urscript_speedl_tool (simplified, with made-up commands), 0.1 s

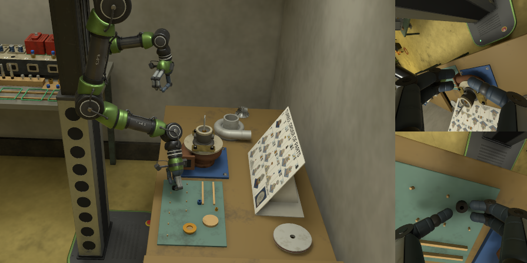R -44 1171 1434, -1 100 3, -34 -3 94, 28, tips 0 -23 130, 12 22 131, -12 22 131. L -129 920 1800, -15 81 -57, 50 56 66, 21, tips 0 19 129, 12 -18 131, -12 -19 130. Base. Camera 1184, 2 53 85, 100 -4 0

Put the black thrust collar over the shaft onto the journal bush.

right: speedl(in_tool([0.004, 0.002, 0.015, 0.00, 0.00, 0.00]), a=5)
right: rq_move(199)
right: set_thumb([0.000, 0.000, 0.000])
right: set_index([0.000, 0.000, 0.000])
right: set_middle([0.000, 0.000, 0.000])
left: speedl(in_tool([0.000, 0.000, 0.000, 0.00, 0.00, 0.00]), a=5)
left: rq_move(213)
left: set_thumb([0.000, 0.000, 0.000])
left: set_index([0.000, 0.000, 0.000])
left: set_middle([0.000, 0.000, 0.000])
set_base([0.000, 0.000, 0.00])
